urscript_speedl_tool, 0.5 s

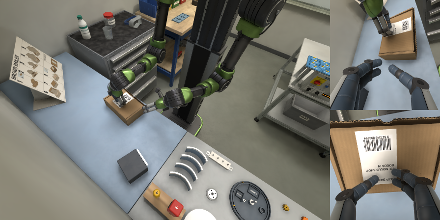R -238 772 580, 2 100 -3, 76 -3 -65, 27, tips 0 -22 144, 12 22 146, -12 22 146. L -56 699 486, -78 63 6, 51 56 65, 14, tips 0 16 145, 12 -15 146, -12 -15 147. Base. Camera 1711, 5 82 57, 100 -7 0

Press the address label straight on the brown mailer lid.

speedl(in_tool([-0.055, 0.003, -0.006, 0.04, 0.00, 0.01]), a=5) # right
rq_move(167) # right
set_thumb([0.000, 0.003, 0.001]) # right
set_index([0.000, 0.000, -0.001]) # right
set_middle([0.000, 0.001, 0.001]) # right
speedl(in_tool([0.001, 0.001, -0.001, 0.00, 0.00, 0.00]), a=5) # left
rq_move(227) # left
set_thumb([0.000, 0.000, 0.000]) # left
set_index([0.000, 0.000, 0.000]) # left
set_middle([0.000, 0.000, 0.000]) # left
set_base([0.000, 0.000, 0.000])
